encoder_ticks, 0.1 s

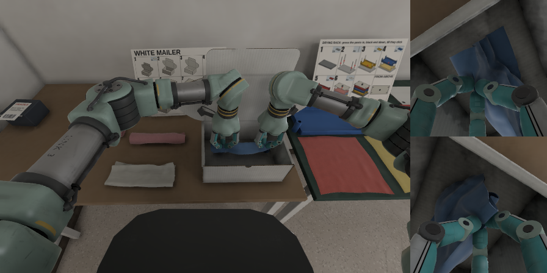R joints 75 41 -80 100 115 -112 -86, 503 -215 108, -1 0 -100, -100 -1 1, 5, tips 0 -5 145, 11 8 147, -10 8 147. L joints 82 2 -91 78 -131 106 44, 500 -65 109, -1 1 -100, 100 2 -1, 4, tips 0 5 145, 10 -8 147, -10 -8 147. Torso joints 393. Base. Head 0 50. Camera 104 -2 623, 64 0 -77, 0 -100 0
2899,2515,1137,3187,3361,775,1065,5,0,-5,145,11,8,147,-10,8,147,2979,2068,1015,2936,553,3254,2549,4,0,5,145,10,-8,147,-10,-8,147,393,0,0,2048,2049,2616

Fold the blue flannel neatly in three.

2899,2514,1122,3180,3401,765,1069,0,0,-1,143,10,5,146,-10,5,146,2966,2066,1018,2931,575,3269,2536,0,0,2,143,10,-5,147,-10,-5,146,393,0,0,2048,2048,2616
